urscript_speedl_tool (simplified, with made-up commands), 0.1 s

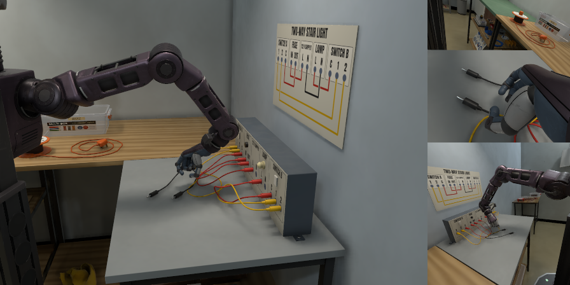R -83 458 1005, -22 93 -30, -82 0 57, 12, tips 14 22 90, 14 57 92, 5 36 62, -8 34 56, -18 33 50. Base. Camera 1309, 0 32 95, 100 0 0

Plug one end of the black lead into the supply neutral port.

speedl(in_tool([0.016, 0.005, 0.037, 0.00, 0.00, 0.00]), a=5)
rq_move(214)
set_thumb([0.000, 0.000, 0.000])
set_index([0.000, 0.000, 0.000])
set_middle([0.000, 0.000, 0.000])
set_ring([0.000, 0.000, 0.000])
set_little([0.000, 0.000, 0.000])
set_base([0.000, 0.000, 0.00])
